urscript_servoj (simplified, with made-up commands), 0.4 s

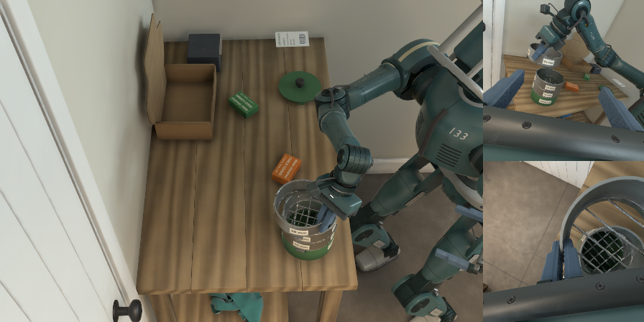R joints 94 -8 -63 65 -117 101 51, 532 109 236, 38 11 -92, 26 -96 -1, 5. L joints 7 41 54 134 -60 83 -7, 307 286 316, 56 -83 -7, -82 -56 13, 110. Torso joints 344. Base. Camera 995 742 1515, -23 -56 -80, -91 41 -3
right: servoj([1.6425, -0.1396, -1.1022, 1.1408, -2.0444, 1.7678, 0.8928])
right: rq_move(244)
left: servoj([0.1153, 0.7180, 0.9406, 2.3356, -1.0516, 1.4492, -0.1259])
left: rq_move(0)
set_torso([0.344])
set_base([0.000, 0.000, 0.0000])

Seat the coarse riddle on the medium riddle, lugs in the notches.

right: servoj([1.6443, -0.1398, -1.1032, 1.1408, -2.0449, 1.7707, 0.8921])
right: rq_move(255)
left: servoj([0.1153, 0.7186, 0.9406, 2.3371, -1.0521, 1.4483, -0.1247])
set_base([-0.030, 0.054, -0.1177])
